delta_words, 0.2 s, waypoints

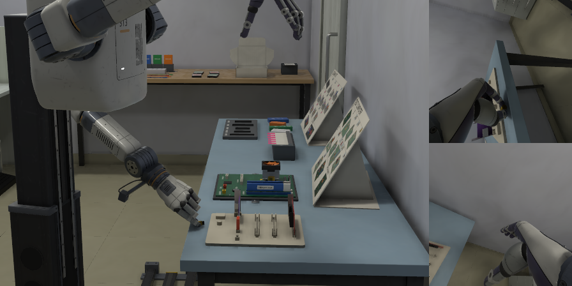R 121 95 1453, 0 100 0, 96 0 -29, 96, tips 15 -12 123, 21 106 124, 4 106 125, -13 107 122, -28 104 102. L -54 617 1714, 64 74 20, -33 3 94, 1, tips 14 -34 125, 16 -57 126, 7 -45 66, -10 -41 58, -21 -41 53. Base. Camera 1431, 0 23 97, 100 0 0

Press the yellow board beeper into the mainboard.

R right 0 L down 1 tipaway 0 close 1t502491498i502510497m500500500r500500501l500500500 B500500500
